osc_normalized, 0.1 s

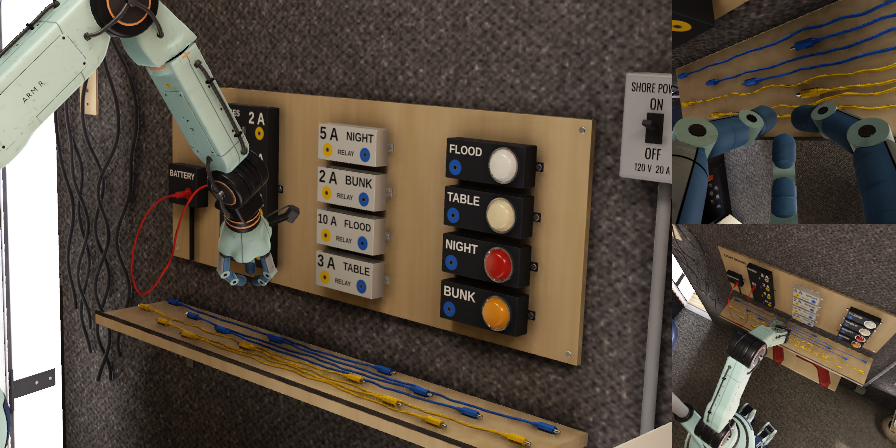R 543 209 152, 36 53 -76, -41 -64 -64, 14, tips 0 -15 146, 13 7 146, -13 7 146. Base. Camera -320 -1475 583, 52 84 -18, 85 -52 2

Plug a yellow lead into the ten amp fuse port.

[0.026, -0.031, -0.121, 0.056, -0.012, 0.099, 0.81, 0.000, 0.000, 0.000, 0.000, 0.000, 0.000, 0.000, 0.000, 0.000, 0.000, 0.000, 0.000]
